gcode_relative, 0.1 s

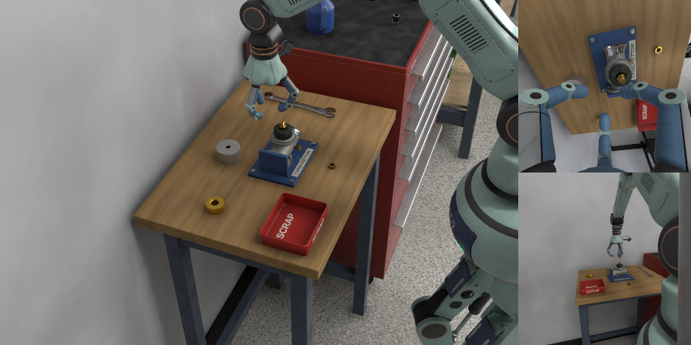R 474 -266 154, 0 0 -100, -36 93 0, 49, tips 0 -34 137, 28 16 136, -28 16 136. Base. Camera 538 982 1054, -2 -75 -66, -100 7 -5

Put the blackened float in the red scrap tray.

G91 G1 X-7.8 Y1.5 Z-5.4 A0.2 B-0.1 C-1.8 S53.5
